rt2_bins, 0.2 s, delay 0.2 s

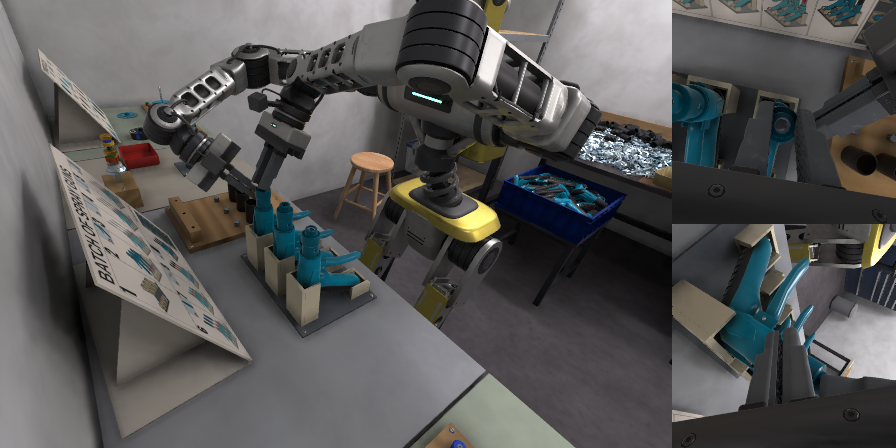R 414 -153 150, -60 52 -60, -71 -1 70, 2. L 414 -115 194, 47 0 -88, 0 -100 0, 19. Base. Camera 672 426 497, -54 -63 -56, -80 60 8

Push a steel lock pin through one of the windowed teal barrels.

0 128 131 128 128 128 128 254 128 128 128 128 128 128 234 128 128 128
